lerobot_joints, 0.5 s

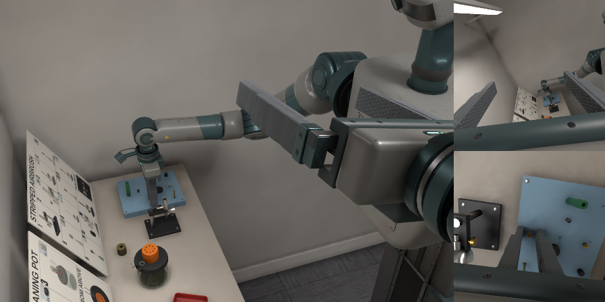R joints 7 46 1 87 -134 95 -3, 477 -588 35, 0 0 -100, 1 -100 0, 24. L joints 102 71 -50 107 -23 65 -42, 418 239 842, 7 -98 -16, -97 -3 -24, 128. Torso joints 842. Base. Camera 629 604 1078, -26 -77 -59, -95 32 0
{"right_j1.pos": 6.9, "right_j2.pos": 46.0, "right_j3.pos": 1.1, "right_j4.pos": 86.8, "right_j5.pos": -134.1, "right_j6.pos": 95.1, "right_j7.pos": -3.4, "right_grip.pos": 19, "left_j1.pos": 101.7, "left_j2.pos": 71.2, "left_j3.pos": -49.9, "left_j4.pos": 106.6, "left_j5.pos": -23.4, "left_j6.pos": 65.4, "left_j7.pos": -41.9, "left_grip.pos": 100, "t1.pos": 842.3, "forward.pos": 0.0, "left.pos": 0.0, "turn_left.pos": 0.0}

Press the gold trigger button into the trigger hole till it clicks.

{"right_j1.pos": 7.0, "right_j2.pos": 46.7, "right_j3.pos": 1.5, "right_j4.pos": 88.1, "right_j5.pos": -133.4, "right_j6.pos": 96.5, "right_j7.pos": -2.7, "right_grip.pos": 0, "left_j1.pos": 101.7, "left_j2.pos": 71.2, "left_j3.pos": -49.9, "left_j4.pos": 106.6, "left_j5.pos": -23.3, "left_j6.pos": 65.4, "left_j7.pos": -41.9, "left_grip.pos": 100, "t1.pos": 842.4, "forward.pos": 0.0, "left.pos": 0.0, "turn_left.pos": 0.0}
